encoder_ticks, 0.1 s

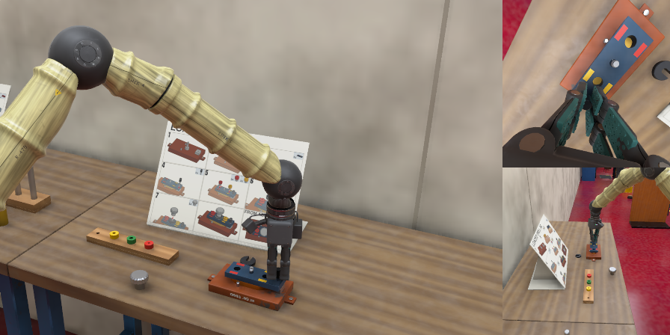R joints 141 22 -55 93 27 -50 14, 515 -817 77, 0 0 -100, 100 4 0, 11. Torso joints 550. Base. Camera -684 -875 875, 91 10 -41, 11 -99 2
3649,2300,1424,3101,2357,1476,2213,11,550,0,0,2048

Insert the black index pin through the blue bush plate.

3645,2303,1429,3103,2359,1483,2212,0,550,0,0,2048
